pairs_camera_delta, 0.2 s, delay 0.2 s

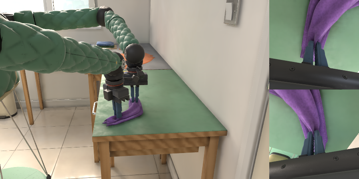R -66 98 915, 6 92 39, 62 27 -73, 4. L 1 46 1051, 1 96 28, -100 3 -8, 6. Base. Camera 1220, 0 -94 -35

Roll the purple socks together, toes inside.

R: position x=+0 y=+5 z=+2 grip=+26 | L: position x=+0 y=+6 z=+2 rotation rx=+0.1 ry=+0.0 rz=+0.1 grip=+25 | base forward=+0 left=+0 turn_left=+0.0
